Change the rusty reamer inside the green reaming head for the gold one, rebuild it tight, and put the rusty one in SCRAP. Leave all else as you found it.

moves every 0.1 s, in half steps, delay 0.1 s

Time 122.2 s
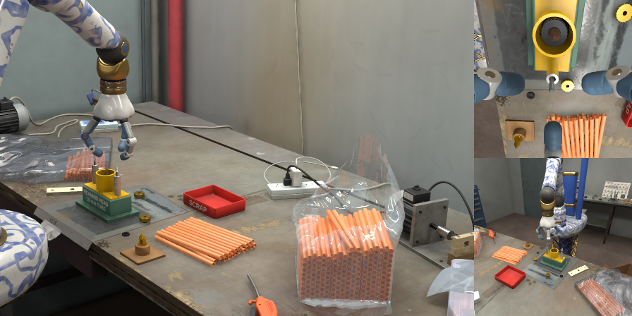C519 R435641673499600500598500521054t500465636i531518636m470518637e402537612

hold
hold
R500502500i499499499m500500499
R500512500t500506497i494497497m505497496
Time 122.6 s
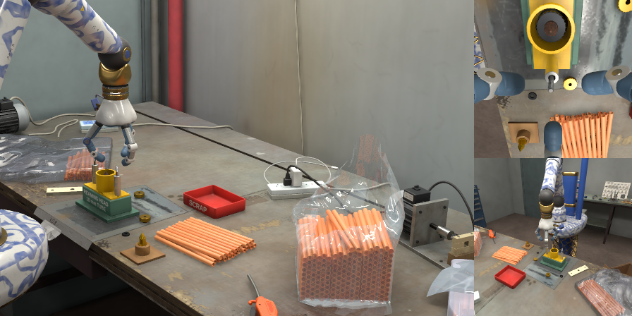C519 R436643673500600500598500518054t500465636i531518636m470518637e403538613

R500524500500498500500t500511497i489494497m509494496
R500530500t500511497i490494498m510494497
R500532500500498500500i494497499m505497499
R500530500i497498499m504498499
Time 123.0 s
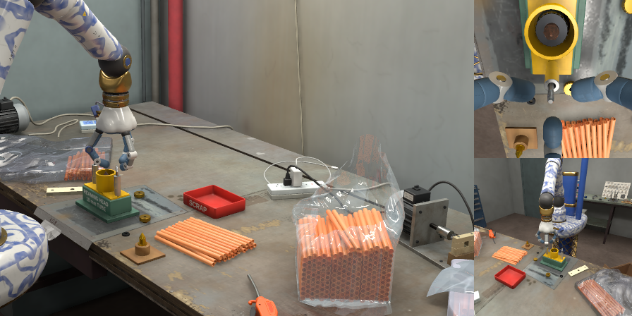C519 R436648673500600500598500519032t500476633i521512633m479512633e404539615

R500532500t500497499i498499499
R500532500t500501500i499499500
R498532499m501500500
R498530499
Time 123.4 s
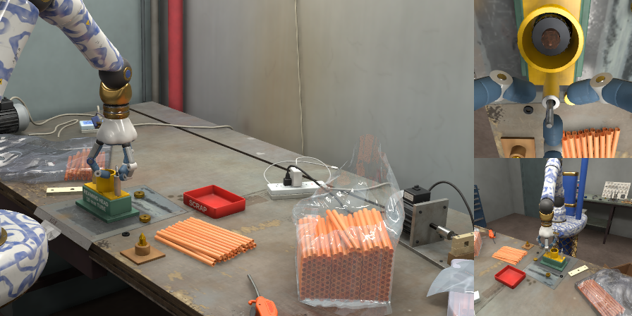C519 R436655673500600499598500519029t500476632i519511632m481511632e406541618

R500530500
R500528500
R501524498
R501514498
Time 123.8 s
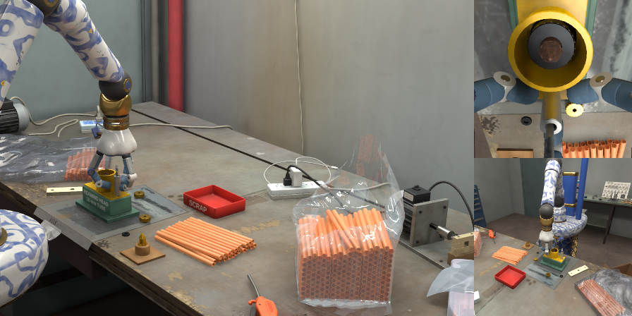C519 R436661673500600500598500519028t500478632i519511633m481511632e407544620

hold
hold
hold
Rt500504500i495498500m504497500
hold
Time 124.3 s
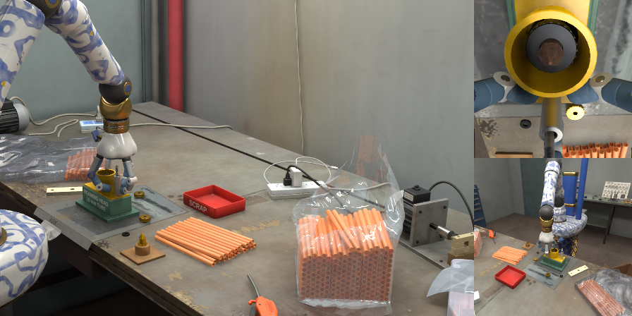C519 R436663673500600500598500519027t500478632i519511633m481511632e408545621

Rt500504500i495497500
Rt500504500i496497500m504498500
Ri496497500m504498500
Rt500504500i495497500m504498500
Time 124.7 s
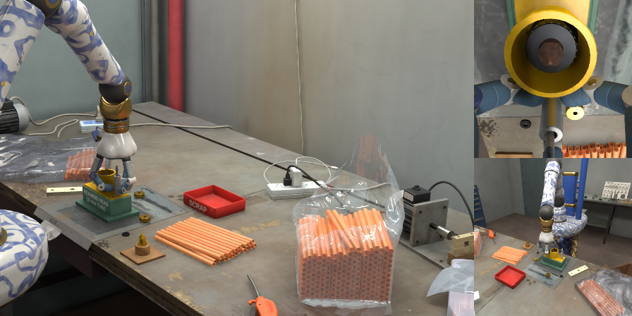C519 R436663673500600500598500519016t500484632i513507633m486508632e408545621

Rt500504500i495497500m504498500
Rt500500499i498499498m502499499
Rt500502497i495497495m505497496
Rt500505495i492495492m509495493
